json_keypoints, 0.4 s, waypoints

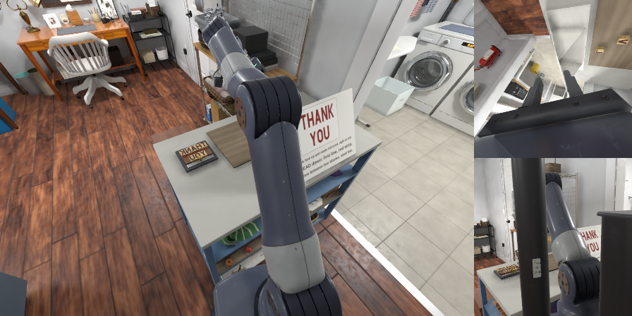R 582 -76 344, -25 -61 -75, 82 28 -50, 44. Base. Head -12 47. Camera 20 137 688, 67 -14 -73, -21 -98 0
{"arm": {"points": [611.6, -3.0, 434.2, 555.7, -85.3, 359.8, 608.4, -67.3, 327.9]}, "base": [0.0, 0.0, 0.000], "head": [-0.208, 0.820]}

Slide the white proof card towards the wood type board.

{"arm": {"points": [611.8, -2.5, 438.2, 555.9, -84.9, 364.1, 608.7, -67.3, 332.4]}, "base": [0.7, 0.1, 0.000], "head": [-0.206, 0.821]}
